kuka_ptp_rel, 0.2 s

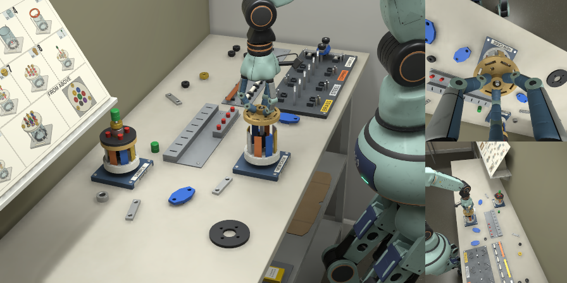R joints 2 1 126 1 46 -55, 337 -9 172, -2 1 -100, 61 79 0, 21, tips 0 -18 146, 17 10 146, -16 9 146. Torso joints 279. Base. Camera 636 1422 977, -10 -84 -52, -99 15 -4

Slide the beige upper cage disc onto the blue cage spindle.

PTP_REL {A1 0.01, A2 1.29, A3 0.85, A4 0.05, A5 -2.14, A6 -0.08}
GRIP(6.4)
